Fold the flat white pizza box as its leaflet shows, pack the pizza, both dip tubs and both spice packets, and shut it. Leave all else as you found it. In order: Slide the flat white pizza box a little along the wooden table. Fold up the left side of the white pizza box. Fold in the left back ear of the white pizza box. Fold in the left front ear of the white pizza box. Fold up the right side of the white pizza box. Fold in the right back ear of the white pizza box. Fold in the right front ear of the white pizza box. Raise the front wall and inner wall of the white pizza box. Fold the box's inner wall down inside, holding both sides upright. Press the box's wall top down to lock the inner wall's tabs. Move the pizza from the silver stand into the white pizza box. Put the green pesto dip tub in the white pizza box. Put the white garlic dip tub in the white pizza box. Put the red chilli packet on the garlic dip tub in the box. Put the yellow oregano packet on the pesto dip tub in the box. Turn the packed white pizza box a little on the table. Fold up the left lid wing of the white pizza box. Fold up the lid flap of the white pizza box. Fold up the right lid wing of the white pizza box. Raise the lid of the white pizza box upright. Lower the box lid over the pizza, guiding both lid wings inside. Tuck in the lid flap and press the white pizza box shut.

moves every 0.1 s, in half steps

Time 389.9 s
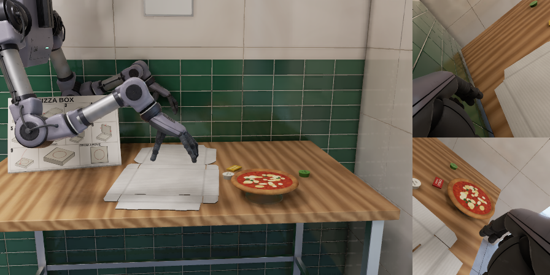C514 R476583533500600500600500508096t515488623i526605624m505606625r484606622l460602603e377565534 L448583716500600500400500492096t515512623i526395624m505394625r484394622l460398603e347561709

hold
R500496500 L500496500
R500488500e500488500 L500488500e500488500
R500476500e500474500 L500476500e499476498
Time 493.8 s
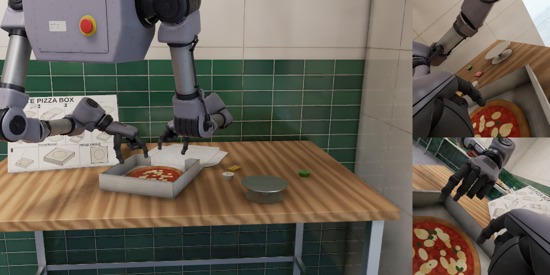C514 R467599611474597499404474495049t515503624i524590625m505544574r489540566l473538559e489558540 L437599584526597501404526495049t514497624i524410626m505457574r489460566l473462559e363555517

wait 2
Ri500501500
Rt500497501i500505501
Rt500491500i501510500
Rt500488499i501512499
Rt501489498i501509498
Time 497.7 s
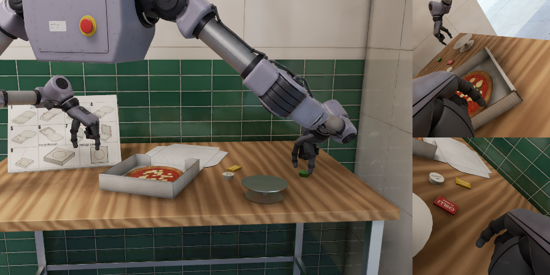C514 R581603572500600500466500594038t515510624i524583626m505544574r489540566l473538560e545531493 L395591592500600500402500521049t514497624i524410626m505457574r489460566l473462559e315538546

hold
R499500498
B507497504
B520492512
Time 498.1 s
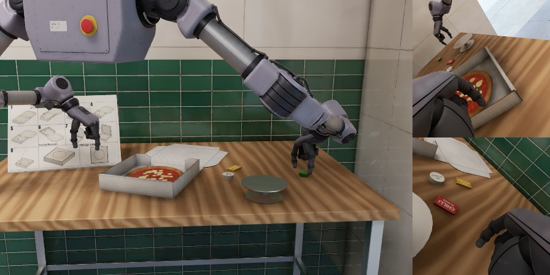C514 R581604574500600499465501594038t515510624i524583626m505544574r489540566l473538560e546531494 L395591593500600500402500520049t514497624i524410626m505457574r489460566l473462559e316538547

B534486521
B543482527
B545482528
B539484525
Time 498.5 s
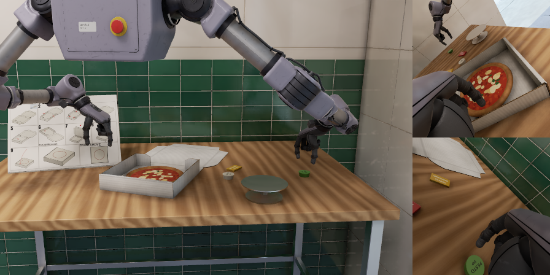C514 R591603602500600500458500591038t515510624i524583626m505544574r489540566l473538560e560531516 L403591606500600500401500512049t514497624i524410626m505457574r489460566l473462559e326538552

B527489517
hold
hold
hold
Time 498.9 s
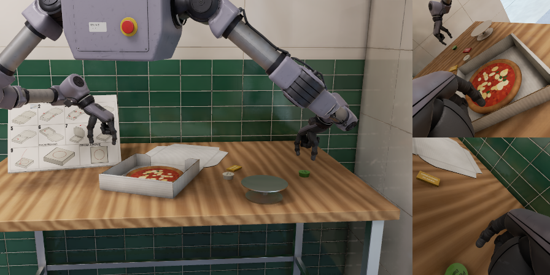C514 R592603608500600499456501590038t515510624i524583626m505544574r489540566l473538560e565531526 L404591609500600500401500510049t514497624i524410626m505457574r489460566l473462559e331538555

hold
L502500503
hold
hold
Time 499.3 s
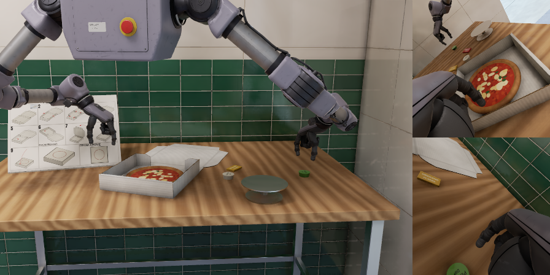C514 R592603608500600500456500590038t515510624i524583626m505544574r489540566l473538560e565531526 L404591609500600500401500510049t514497624i524410626m505457574r489460566l473462559e330538555

R498520501
R500544503
R497564502
R497572502
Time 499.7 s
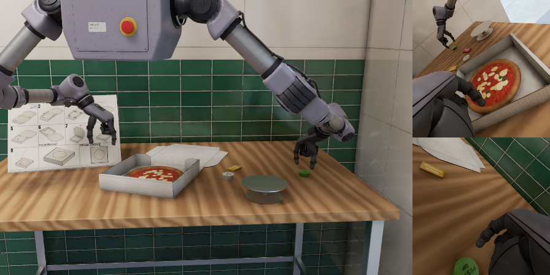C514 R592611609500600500456500590038t515510624i524583626m505544574r489540566l473538560e561536530 L405591609500600500401500510049t514497624i524410626m505457574r489460566l473462559e330538555

R498558501
R498536501
R501514502
R500504500500500500500
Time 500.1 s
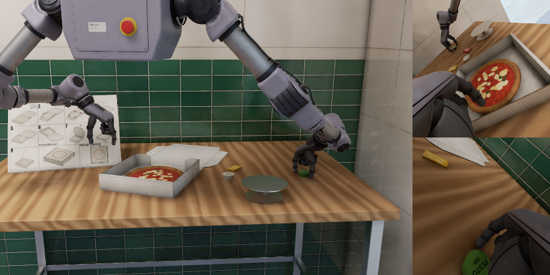C514 R591620609500600500456500590038t515510624i524583626m505544574r489540566l473538560e558540536 L405591609500600500401500510049t514497624i524410626m505457574r489460566l473462559e330538555

hold
Rt500503500i500498500
Rt500506500i499495500
Rt500509500i499492500
Rt500511500i499489500
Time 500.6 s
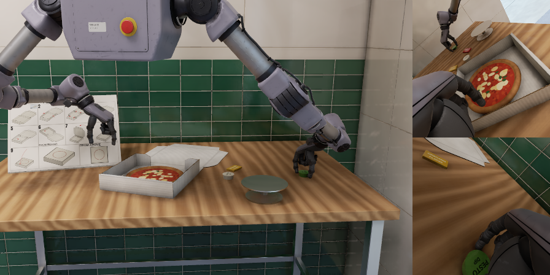C514 R591620609500600500456500590028t515517624i523577626m505544574r489540566l473538560e558540536 L405591609500600500401500510049t514497624i524410626m505457574r489460566l473462559e330538555

Rt500506500i499492500
Ri499495499m500500499r500500499l500500499
Rt500506499i499492498m500500497r500500497l500500497
Rt501510498i499490498
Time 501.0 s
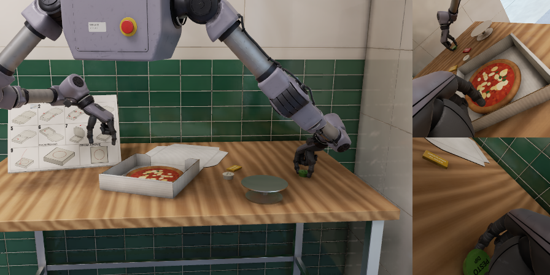C514 R591620609500600500456500590021t515521624i523571625m505544572r489540564l473538558e558540536 L405591609500600500401500510049t514497624i524410626m505457574r489460566l473462559e330538555

Rm500500497r500500497l500500497
Rt501511498i499490498m500500497r500500497l500500498
Ri499489498m500500497r500500497l500500498
Rt502511498m500500497r500500497l500500498
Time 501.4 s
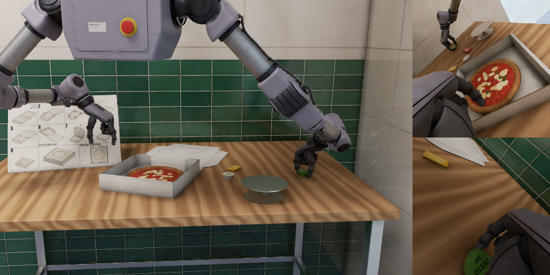C514 R591620609500600500456500590020t514522624i523571625m505544569r489540561l473538555e558540536 L405591609500600500401500510049t514497624i524410626m505457574r489460566l473462559e330538555

Rm500500497r500501497l500500498
hold
R500494500m500500497r500501497l500501498
R500484500
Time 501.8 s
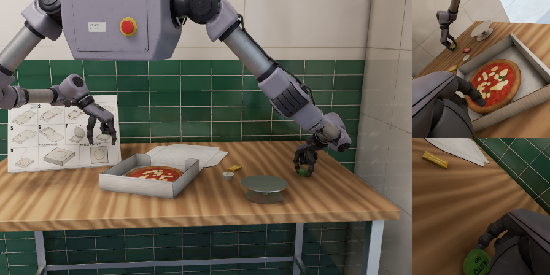C514 R591619609500600500456500590020t514522624i523571626m505544565r488541557l473538553e558539535 L404591609500600500401500510049t514497624i524410626m505457574r489460566l473462559e330538555

R500464500
R497444500m500501498r500501499l500501499
R487436495500498500500
R468438489500496500500
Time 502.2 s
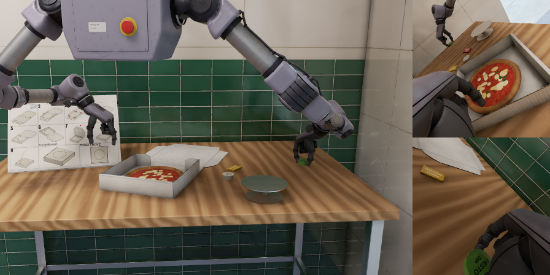C514 R589607608501600500455501590021t514522624i523571626m505545563r488542556l472540552e562535527 L405591609500600500401500510049t514497624i524410626m505457574r489460566l473462559e330538555

R439456479501492502500
R417476472500490503500
R404490467500490503500
R398496466501488502500
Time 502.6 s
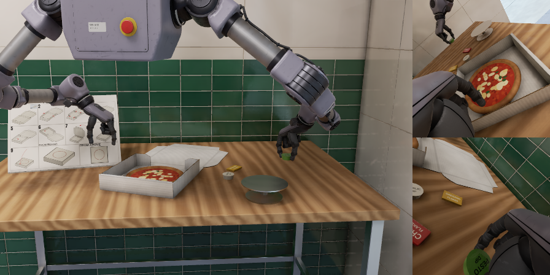C514 R573602603500600500450501587021t514522624i523571626m505545563r488542556l472540552e564528514 L405591609500600500401500510049t514497624i524410626m505457574r489460566l473462559e330538555

R398500466501488502500
R395500466501488502500
R397500467498488501500
R397500465498486501500
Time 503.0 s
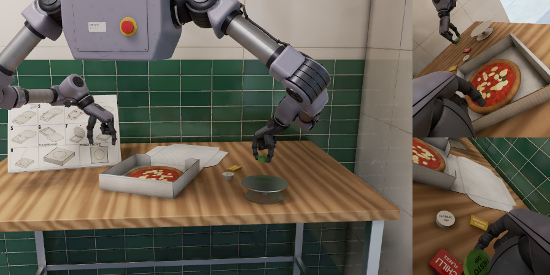C514 R548602595501600500441501581021t514522624i523571626m505545563r488542556l472540552e562525505 L405591609500600500401500510049t514497624i524410626m505457574r489460566l473462559e330538555

R397498467501486502500
R395498466501488502500
R397500465500488503500
R398500466498486501500
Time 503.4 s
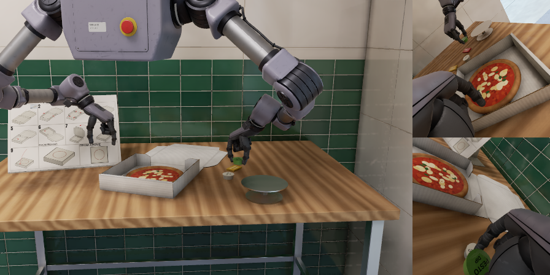C514 R525602587500600500434500575021t514522624i523571626m505545563r488542556l472540552e556527498 L405591609500600500401500510049t514497624i524410626m505457574r489460566l473462559e330538555

R395500466498486501500
R394500467500488500500
R394500467500488500500
R395498466500488503500
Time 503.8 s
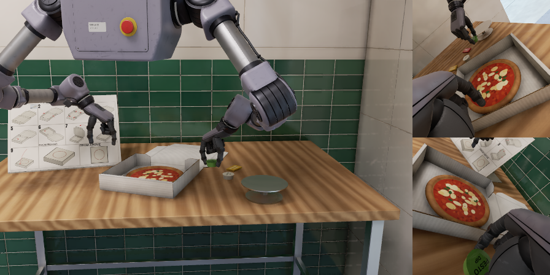C514 R502602580501600500427500569021t514522624i523571626m505545563r488542556l472540552e539536490 L405591609500600500401500510049t514497624i524410626m505457574r489460566l473462559e330538555

R398498466500488503500
R399500468498486501500
R401500470498488501500
R413500473498490501500
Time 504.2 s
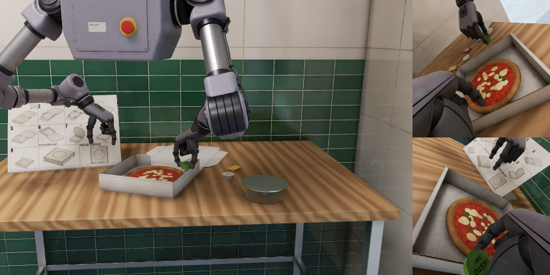C514 R480601573500600500422500562021t514522624i523571626m505545563r488542556l472540552e511542483 L404591609500600500401500510049t514497624i524410626m505457574r489460566l473462559e330538555

R437500480498492501500
R460500489500494500500
R481500494
hold
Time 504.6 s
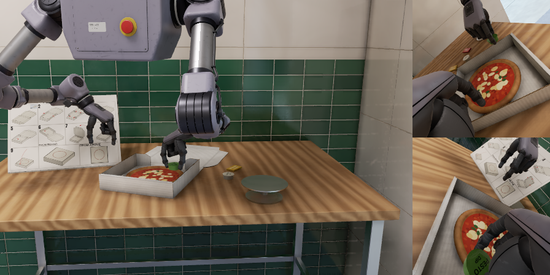C514 R473601570501600500419500559021t514522624i523571626m505545563r488542556l472540552e495541480 L404591609500600500401500510049t514497624i524410626m505457574r489460566l473462559e330538555

hold
R503500500500500503500
R500500500
hold
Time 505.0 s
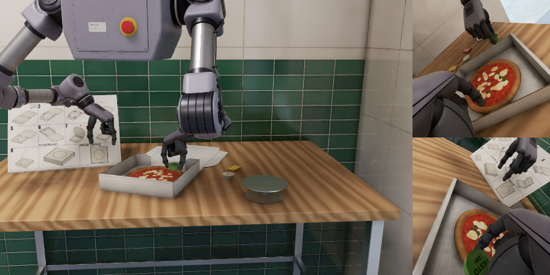C514 R473601570500600500419500559021t514522624i523571626m505545563r488542556l472540552e496541481 L405591609500600500401500510049t514497624i524410626m505457574r489460566l473462559e330538555

B500501500
B499508500
B498521500
B497536501
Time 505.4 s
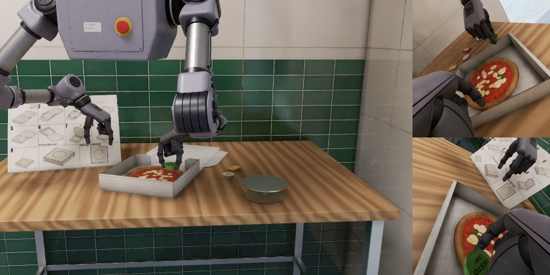C514 R470601571500600500419500559021t514522624i523571626m505545563r488542556l472540552e492541481 L402591609500600500401500510049t514497624i524410626m505457574r489460566l473462559e326538555

R492500503500500500500 B496548501
B495555502
B495558502
R499500498 B495557501
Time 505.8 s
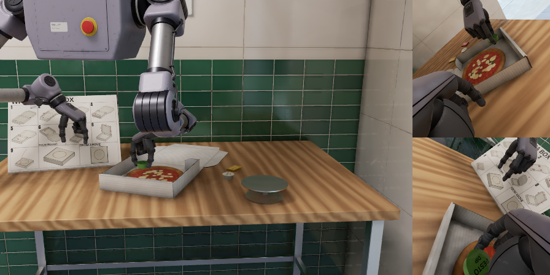C514 R443601575500600500419500559021t514522624i523571626m505545563r488542556l472540552e469541485 L374591613500600500400500510049t514497624i524410626m505457574r489460566l473462559e304538558

B496551501
B497541501
B497529501
B499513500
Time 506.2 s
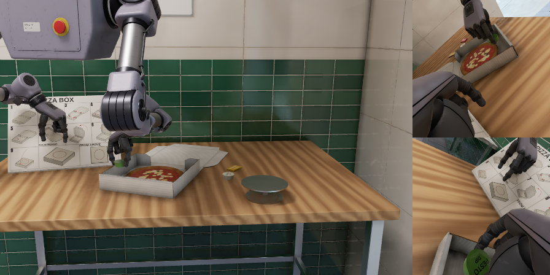C514 R427601578500600500419500558021t514522624i523571626m505545563r488542556l472540552e451541488 L358591616500600500400500510049t514497624i524410626m505457574r489460566l473462559e285538561

Rt503511498r500501500l500501499
hold
hold
hold
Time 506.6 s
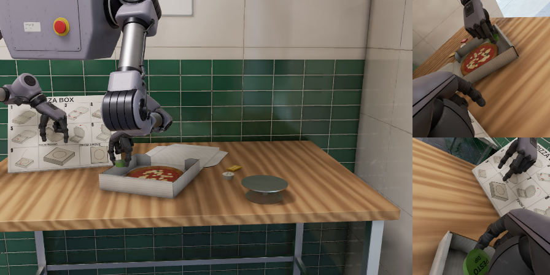C514 R427601578500600500419500559021t515522624i523571626m505545563r488543556l472541551e450541488 L359591616500600500400500510049t514497624i524410626m505457574r489460566l473462559e285538561

hold
hold
R500518500
R498536501
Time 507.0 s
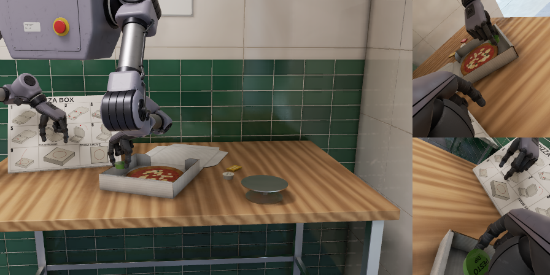C514 R427604578500600500419500559021t515522624i523571626m505545563r488543556l472541551e450541488 L358591616500600500400500510049t514497624i524410626m505457574r489460566l473462559e285538561

R498552501
R500560500
R500556500
R500544500
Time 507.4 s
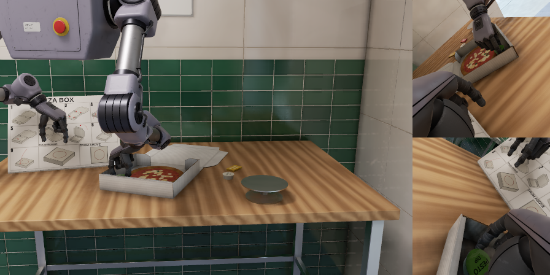C514 R427616578499600500419500558021t515522624i523571626m505545563r488543556l472541551e447543491 L358591616500600500400500510049t514497624i524410626m505457574r489460566l473462559e284538561

R500528500
R500518500t501508499i499492498
Rt501503500i500497500
Rt500499500i500501500
